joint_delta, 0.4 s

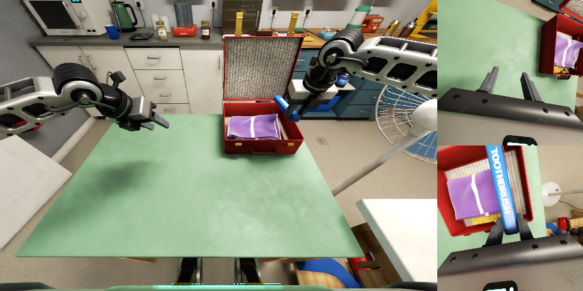R joints 94 52 -91 97 -97 82 47, 516 -250 168, 24 0 -97, 0 -100 0, 29. L joints 72 63 -72 119 -108 65 52, 472 193 161, 45 -31 -84, -15 -95 27, 48. Torso joints 395. Base. Head 0 49. Camera 118 0 465, 66 0 -75, 0 -100 0

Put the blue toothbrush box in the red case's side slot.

R488497499414524511422492 L500500500500500501500500 B500500500
